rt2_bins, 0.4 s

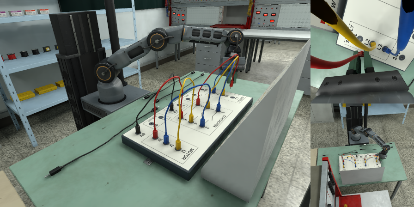R 621 262 96, 21 -34 -92, -86 -51 0, 12. Base. Camera 906 -589 431, -59 66 -46, 76 64 -5

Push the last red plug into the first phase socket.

0 143 109 126 98 112 126 255 128 128 128
